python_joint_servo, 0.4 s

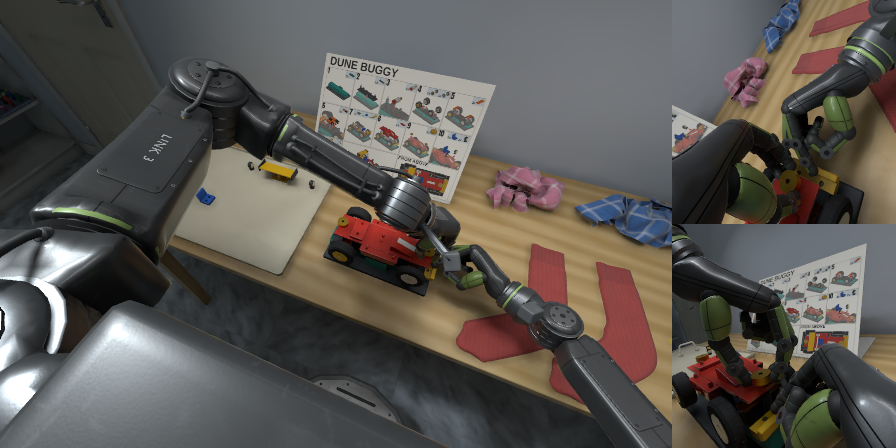R joints 16 40 -44 93 128 -24 -41, 441 -62 64, -5 85 -52, 89 28 37, 0, tips 21 44 80, 18 42 122, 6 43 75, -10 40 66, -22 39 60. L joints 88 20 -113 106 45 -48 68, 443 -36 99, -1 1 -100, -77 64 1, 19, tips 14 -29 125, 24 -63 125, 6 -62 125, -10 -43 57, -22 -42 52. Torso joints 447. Base. Head 22 55. Camera 88 28 625, 53 22 -82, 38 -93 0
right.servo_j([0.278, 0.706, -0.762, 1.622, 2.235, -0.425, -0.708])
right.gripper.move(0.000)
right.move_thumb(0.021, 0.044, 0.080)
right.move_index(0.018, 0.042, 0.122)
right.move_middle(0.006, 0.043, 0.075)
right.move_ring(-0.010, 0.040, 0.066)
right.move_little(-0.022, 0.039, 0.060)
left.servo_j([1.535, 0.349, -1.964, 1.851, 0.780, -0.845, 1.190])
left.gripper.move(0.019)
left.move_thumb(0.014, -0.029, 0.125)
left.move_index(0.024, -0.063, 0.125)
left.move_middle(0.006, -0.062, 0.125)
left.move_ring(-0.010, -0.043, 0.057)
left.move_little(-0.022, -0.042, 0.052)
torso.move(0.447)
base.move(0.000, 0.000, 0.000)
head.move(0.388, 0.955)

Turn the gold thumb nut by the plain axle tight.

right.servo_j([0.275, 0.710, -0.764, 1.618, 2.232, -0.425, -0.711])
right.move_index(0.019, 0.036, 0.119)
right.move_middle(0.006, 0.044, 0.075)
left.servo_j([1.441, 0.221, -1.862, 1.848, 0.697, -1.358, 1.723])
left.gripper.move(0.025)
left.move_thumb(0.014, -0.026, 0.125)
left.move_index(0.024, -0.066, 0.125)
left.move_middle(0.006, -0.065, 0.125)
left.move_ring(-0.010, -0.043, 0.056)
left.move_little(-0.022, -0.042, 0.051)
torso.move(0.445)
